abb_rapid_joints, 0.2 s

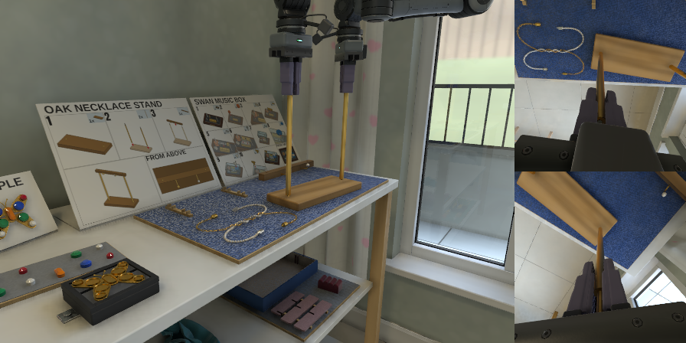R joints -18 32 -57 126 68 -91 125, 171 -159 1094, 0 0 -100, 75 -66 0, 12. L joints 76 5 -134 120 -55 -34 -163, 181 71 1093, 0 0 -100, -6 -100 0, 12. Torso joints 782. Base. Camera -369 731 1108, 69 -69 -24, -71 -71 0
T_ROB_R: MoveAbsJ [-18.3,31.5,-56.8,126.2,68.3,-90.6,125.5], vmax, fine, tool0;
T_ROB_R: g_MoveTo 12.0;
T_ROB_L: MoveAbsJ [75.5,4.7,-134.4,120.0,-54.8,-34.3,-163.3], vmax, fine, tool0;
T_ROB_L: g_MoveTo 12.1;
Set_torso [781.6];
Set_base [0.0,0.0,0.0];

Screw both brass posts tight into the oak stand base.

T_ROB_R: MoveAbsJ [-18.2,31.7,-57.0,126.2,68.2,-90.6,125.7], vmax, fine, tool0;
T_ROB_R: g_MoveTo 27.0;
T_ROB_L: MoveAbsJ [75.5,4.8,-134.4,120.1,-54.8,-34.3,-163.2], vmax, fine, tool0;
T_ROB_L: g_MoveTo 24.1;
Set_base [0.1,0.1,0.0];
